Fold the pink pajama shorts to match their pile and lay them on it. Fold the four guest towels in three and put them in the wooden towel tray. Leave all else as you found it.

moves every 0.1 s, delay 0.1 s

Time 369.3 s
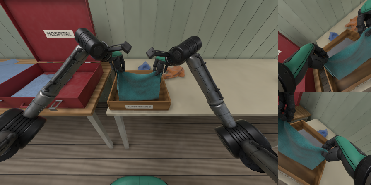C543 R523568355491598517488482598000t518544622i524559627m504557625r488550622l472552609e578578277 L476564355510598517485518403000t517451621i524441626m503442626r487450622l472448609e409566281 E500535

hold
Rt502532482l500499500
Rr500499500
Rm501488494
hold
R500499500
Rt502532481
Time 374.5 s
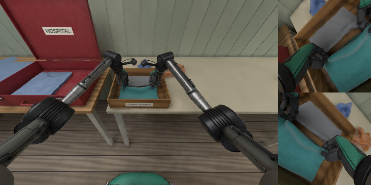C545 R522605366497595468487532594000t518544623i524559627m505556626r488549622l472551609e564571286 L476604369502594467486467407000t517451621i524441626m503443626r487450622l472448609e430564290 E500536

R500503504499500500500 L500503504
hold
hold
R500499499
hold
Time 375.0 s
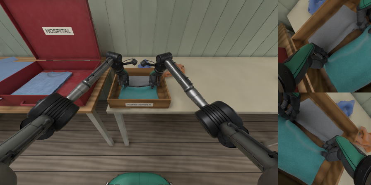C545 R522607368497594465487534593000t518544623i524559627m505556626r488549622l472551609e561569287 L476606372502594465486466407000t517451621i524441626m503443626r487450622l472448609e433563291 E500536

hold
R500501501 L500501500
R500502501499500500500 L500502501499500500500
R500503502 L500504501498500500500
R501504502498501499500 L500504502498500501500
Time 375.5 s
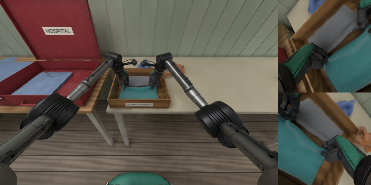C545 R522607368497594465488535593000t518544623i524559627m505556626r488549622l472551609e561569287 L476607372502594465486465407000t517451621i524441626m503443626r487450622l472448609e433562291 E500536

R500504502 L500503502498500501500
R500502501499500500500t502532482 L501502501t503475485i495523490
Rt500521489i496483493m500494496r499505500l499505500 Lt501485491i496515493m501507496r500496500l500495500
Rt498499498i497498497m499504498r499513500l499511501 Lt499506501i497502498m501497499r500489500l499490500
R500500500t497484501i498508498m499511499r500517500l500518500 L499500500t498522504i498492499m501490500r500484501l500484500
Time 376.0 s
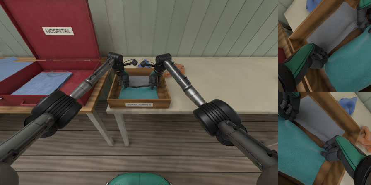C545 R522609369498593463488537592000t518544623i524559627m505556626r488550622l472552609e560568288 L476609373501593462486463408000t517451621i524441626m503443625r487449622l472447609e436561292 E500536

Rt497481502i498509499m500511500r501511500 Lt498525504i498491499m501489500r500489500
Rt498480502i499510500m500509500r500508500l501508499 Lt499523503i498491499m500490500r500492500l500491500
Rt499492501i499504501m500503501l501503499 Lt500509501i499496500m500496500l501496500
Rt500499500 Lt500501500i500500501
Ri500499500m500499500l500501500 Lm500501501
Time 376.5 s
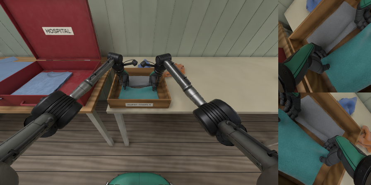C545 R522609369498593463488537592031t515523624i521570625m504569625r487568622l472570609e560568288 L476609373501593462486463408031t515477624i521431625m504431625r487432622l472430609e436561292 E500536

Li500501500
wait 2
Lm500500499
hold
R500498500t500497500i500503500m500504500r500504500l500504500 L500499500t500503500i500497500m500497499r500497500l500497500
R500494501501500500500t500494500i500506500m500506500r500506500l500506500 L500494501501500499500t500506500i500494500m500494500r500494500l500494500
R500488502502500500500t500495500 L500487501502500499500t500505500r500494500
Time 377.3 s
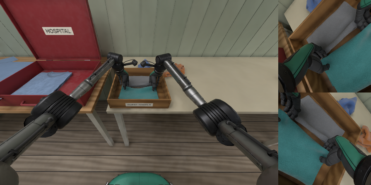C545 R522608369498593463488537592032t515523624i521570625m504570625r487571622l472573609e560568288 L476609373501593462486463408031t515477624i521430625m504430625r487430622l473427609e436561292 E500536

R501481503504500500500m500503500 L500480502504500500500
R500475503505500501500 L500476501505500500500
R501474501507500501500 L500474500507500499500
R501474499509500501500 L499474499509500498500e482501496
R502475497510500501500 L498474497510500498500
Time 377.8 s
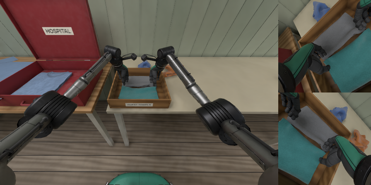C545 R523598371497596472488527595040t515520624i521575625m504574625r487575622l472577609e562567288 L476598374503596471486472405039t515480624i521426625m504426625r487425622l473423609e432561292 E500536

R503474497510500502500 L496474496510501499500
R505475497510500502500 L495475496510500499500
R506475497510500501500 L494475496510500499500
R507475497509500501500 L493475494510500498500
R507475496509500502500 L492475493510500498500
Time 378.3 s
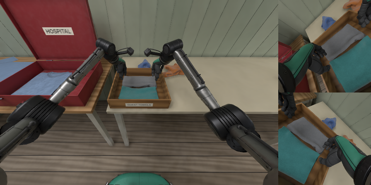C545 R525584370495599491488509599040t515520624i521575625m504574625r487575622l472577609e569570285 L474585373505599490485491402039t515480624i521426625m504426625r487425622l473423609e422563289 E500536

R508475495510500502500 L491475492510500499500
R509476494510500501500 L491476491509500499500
R508481495508500501500e514501495 L493481492507500499500
R506487497505500501500 L495487495505500499500
R503493499 L497494498
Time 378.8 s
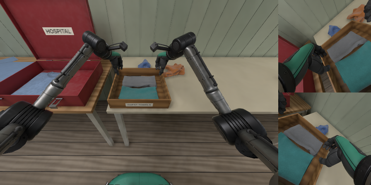C545 R529573369492599507488492599040t515520624i521575625m504574625r487575622l472577609e576572282 L470573369508600506485507401039t515480624i521426625m504426625r487425622l473423609e413564285 E500536

R501497500501500500500 L499497499
hold
R500500499
hold
L500500500 B502496500
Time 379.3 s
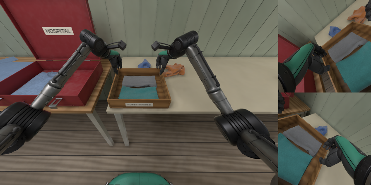C545 R529572368492599509488491599040t515520624i521575625m504574625r487575622l472577609e577571282 L469572369508599507485508401039t515480624i521426625m504426625r487425622l473423609e412564284 E500536

B507489500
B512480500
B517472500
B521464500
B525457500
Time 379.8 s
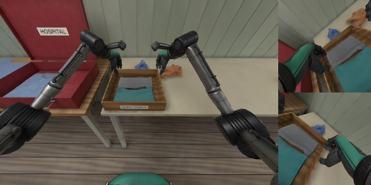C545 R529572368492599509488491599040t515520624i521575625m504574625r487575622l472577609e575571281 L469572369508599507485508401039t515480624i521426625m504426625r487425622l473423609e410564283 E500536

B528451501
B532447501
B534443500
B535440500
B536438500
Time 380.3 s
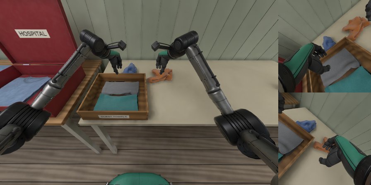C545 R529572368492599508488491599040t515520624i521575625m504574625r487575622l472577609e574571280 L469572369508599507485508401039t515480624i521426625m504426625r487425622l473423609e409564282 E500536

B537438500
B536439500
B534442501
B532445500
B530449500
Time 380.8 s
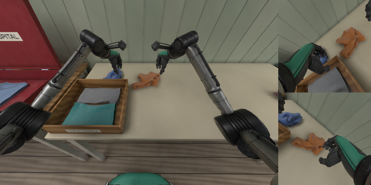C545 R529572368492599508488491599040t515520624i521575625m504574625r487575622l472577609e574571279 L469572369508599507485508401039t515480624i521426625m504426625r487425622l473423609e409564282 E500536

B527455500
B523462500
B518469500
B513477500
B508486500
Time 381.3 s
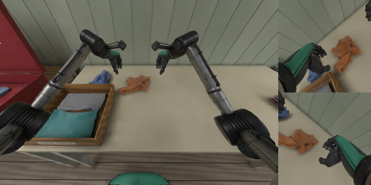C545 R529572368492599508488491599040t515520624i521575625m504574625r487575622l472577609e575571280 L469572369508599507485508401039t515480624i521426625m504426625r487425622l473423609e410564283 E500536

B504494500
hold
hold
hold
hold
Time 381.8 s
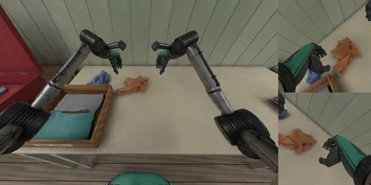C545 R529572368492599508488491599040t515520624i521575625m504574625r487575622l472577609e577571282 L469572369508599507485508401039t515480624i521426625m504426625r487425622l473423609e412564284 E500536

R499501503502497501500t500497500i500502500m500503500r500503500l500503500 L500500501t500501500i500499500m500499500r500499500l500499500
R496502506503493501500t500496500i500503500m500504500r500504500l500504500 L499500501499500501500
R493505509505490501500 L497502502
R491507511506487502500 L497504502499501502500
R490510512507486502500 L497507502498501502500
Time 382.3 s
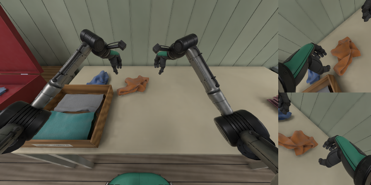C545 R527573372490599513477485596046t515516624i521577625m504578625r487578622l472580609e577572281 L468573370507600506485507401041t515481624i521425625m504425625r487424622l473422609e412564284 E500536

R489510512507486502500 L498508503498501502500
R489512511507486502500 L498510503
R489513510507485503500 L498511502499501501500
R489514510507485503500 L497513502499501502500
R489515510507486502500 L498515502499501502500
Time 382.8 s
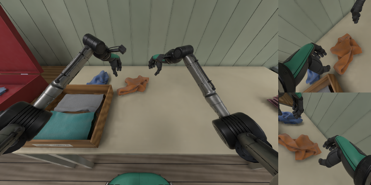C545 R521580378481596520453473584047t515516624i521577625m504578625r487578622l472580609e576574280 L467578371504600503483504402041t515481624i521425625m504425625r487424622l473422609e413564284 E500536

R488517510506486502500 L498516502499501502500
R487518510506486502500 L498517502498501502500
R487517509507486502500 L497517502
R488518509507486503500 L498519502499500501500
R487519509506487503500 L498521501499500501500
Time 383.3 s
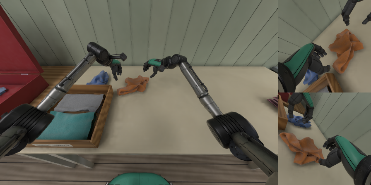C545 R514589383472593525435462566047t515516624i521577625m504578625r487578622l472580609e572575281 L466587372501600501481501402041t515481624i521425625m504425625r487424622l473422609e413566283 E500536

R487521509504488503500 L498524501
R486524508503489503500 L497530501
R485525508503490503500 L497533501
R487521506503492503500 L498529501
R492515504502495502500 L499521500
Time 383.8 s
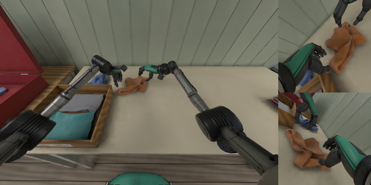C545 R507600388461589524425454548047t515516624i521577625m504578625r487578622l472580609e562572285 L465602373500600500481500402041t515481624i521425625m504425625r487424622l473422609e413571280 E500536

R497508501 L500511499
R499502500500499500500
hold
L500499500
hold
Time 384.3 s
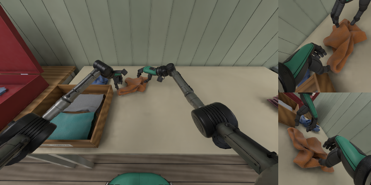C545 R505604389459588524424453545047t515516624i521577625m504578625r487578622l472580609e558570287 L465606373500600500481500402041t515481624i521425625m504425625r487424622l473422609e413573279 E500536

R498500500 L500500500
R496500500 L500501500
R493499501 L499503499
R492499502 L499504499
R491500502 L499504499
R491500502 L500504500
